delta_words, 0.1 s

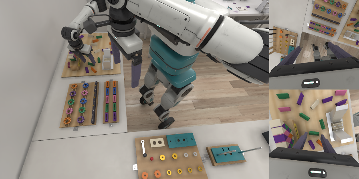R -302 632 659, 6 96 26, 97 0 -25, 61. L -27 364 329, 0 100 0, -52 0 86, 128. Base. Camera 1532, 2 83 56, 100 -2 0

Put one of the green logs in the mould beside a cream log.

R down 20 tipaway 0 L right 0 B500500500
